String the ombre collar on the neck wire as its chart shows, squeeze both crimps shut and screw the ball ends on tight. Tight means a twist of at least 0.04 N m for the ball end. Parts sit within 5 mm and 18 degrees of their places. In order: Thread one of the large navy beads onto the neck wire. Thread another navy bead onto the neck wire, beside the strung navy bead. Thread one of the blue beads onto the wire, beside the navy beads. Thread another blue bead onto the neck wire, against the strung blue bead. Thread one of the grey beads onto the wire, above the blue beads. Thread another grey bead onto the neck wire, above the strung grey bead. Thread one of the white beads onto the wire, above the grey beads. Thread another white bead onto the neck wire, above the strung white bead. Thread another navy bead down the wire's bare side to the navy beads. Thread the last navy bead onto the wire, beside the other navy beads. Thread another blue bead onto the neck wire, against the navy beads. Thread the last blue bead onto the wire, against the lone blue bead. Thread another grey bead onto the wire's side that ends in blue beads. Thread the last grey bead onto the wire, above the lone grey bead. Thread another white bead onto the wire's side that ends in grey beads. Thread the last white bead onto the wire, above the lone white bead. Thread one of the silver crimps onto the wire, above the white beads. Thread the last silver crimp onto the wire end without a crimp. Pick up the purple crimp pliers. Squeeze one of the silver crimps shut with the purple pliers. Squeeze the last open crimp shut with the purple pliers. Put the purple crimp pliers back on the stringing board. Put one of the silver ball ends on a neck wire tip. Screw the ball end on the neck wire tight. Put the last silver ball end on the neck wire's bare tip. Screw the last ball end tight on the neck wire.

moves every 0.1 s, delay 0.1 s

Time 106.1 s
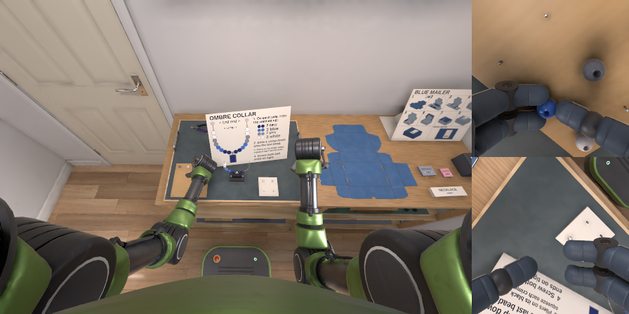C560 R571684344500600499433500426020t500481629i512518631m488518631e558654249 L457737357500600500433499575005t500512628i512490630m488490630e452652264

L500496499
L500492499
L500484499
L500477499
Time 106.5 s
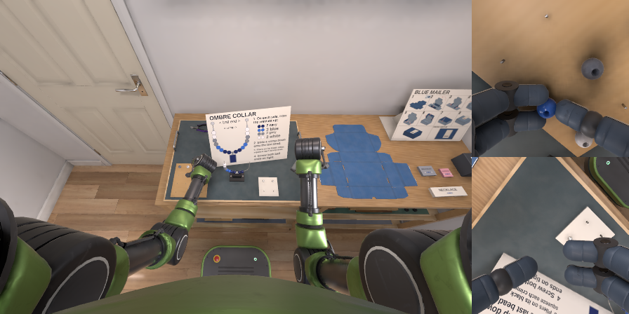C560 R571684344500600499433500426020t500481629i512518631m488518631e558654249 L457735357500600500433500575005t500512628i512490630m488490630e451652264

L501465499
L504455499
L509445499
L516440499
